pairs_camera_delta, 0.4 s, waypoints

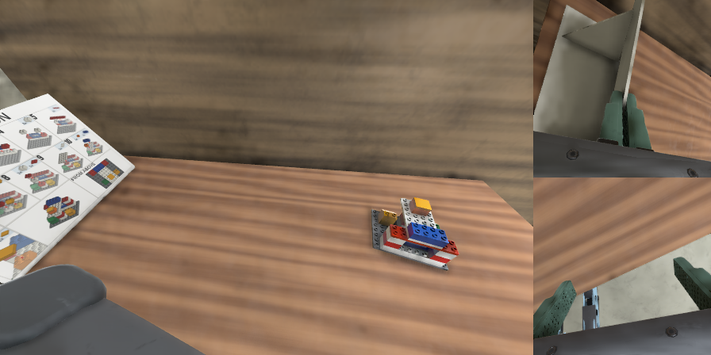R 405 193 165, 1 74 67, 93 24 -27, 110. L -674 -82 393, 47 19 86, 87 -29 -41, 3. Base. Head 21 42. Camera 455, 0 -74 -67

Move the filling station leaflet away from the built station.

R: position x=+0 y=+0 z=+0 rotation rx=-0.2 ry=-0.2 rz=+0.3 | L: position x=+4 y=-16 z=-14 rotation rx=+0.0 ry=-0.5 rz=+0.5 grip=-2 | base forward=+0 left=+0 turn_left=+0.0
